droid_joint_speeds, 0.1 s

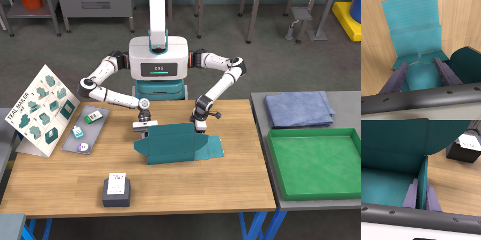R joints 100 28 -113 118 -149 74 -75, 562 -68 30, 83 8 -56, 9 -100 -1, 17. L joints 119 34 -117 83 -59 78 -45, 521 169 86, 2 -16 -99, 100 6 2, 73. Torso joints 211. Base. Camera 1663 8 1491, -67 5 -74, 5 100 2

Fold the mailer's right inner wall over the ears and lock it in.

[0.00, 0.00, 0.00, 0.00, 0.00, 0.00, 0.00, 0.93, 0.00, 0.00, 0.00, 0.00, 0.00, 0.00, 0.00, 0.41, 0.000, 0.000, 0.000, 0.00]
